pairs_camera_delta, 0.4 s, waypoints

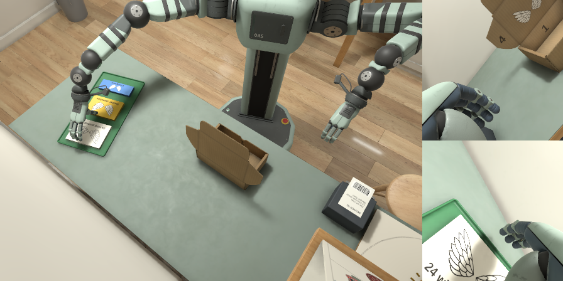R -474 -54 1161, 1 52 86, -30 82 -49, 81, tips 13 -24 95, 18 103 96, 3 103 97, -11 104 93. L 387 -29 987, -8 58 81, 63 -60 49, 44, tips 13 -11 105, 18 -68 105, 3 -68 105, -10 -68 102. Base. Camera 1878, -3 -48 -88

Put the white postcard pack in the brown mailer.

R: position x=+0 y=+27 z=+32 rotation rx=-0.4 ry=+0.2 rz=-0.1 thumb thumb_x=-1 thumb_y=-1 thumb_z=-1 index index_x=+0 index_y=+0 index_z=+0 middle middle_x=+0 middle_y=+0 middle_z=+0 ring ring_x=+0 ring_y=+0 ring_z=+1 | L: position x=+0 y=+0 z=+0 rotation rx=+0.1 ry=-0.1 rz=+0.0 grip=+1 thumb thumb_x=+0 thumb_y=+0 thumb_z=+0 index index_x=+0 index_y=+0 index_z=+0 middle middle_x=+0 middle_y=+0 middle_z=+0 ring ring_x=+0 ring_y=+0 ring_z=+0 | base forward=+0 left=+0 turn_left=+0.0
